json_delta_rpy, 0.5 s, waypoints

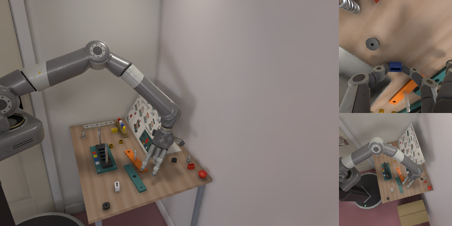R 527 -410 813, -6 10 -99, -99 -16 4, 30, tips 0 -28 176, 30 124 157, 0 26 178, -30 125 157. Base. Camera -228 -884 1543, 77 45 -46, 54 -84 9

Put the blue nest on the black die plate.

{"arm": {"position": {"x": 0.1, "y": -0.1, "z": 10.0}, "rotation": {"roll": -0.1, "pitch": 0.0, "yaw": -0.2}, "grip": 0.08, "thumb": {"thumb_x": 0.0, "thumb_y": 11.0, "thumb_z": -4.0}, "index": {"index_x": 0.0, "index_y": -14.5, "index_z": 11.5}, "middle": {"middle_x": 0.0, "middle_y": -18.4, "middle_z": -5.8}, "ring": {"ring_x": 0.0, "ring_y": -14.1, "ring_z": 11.3}}}
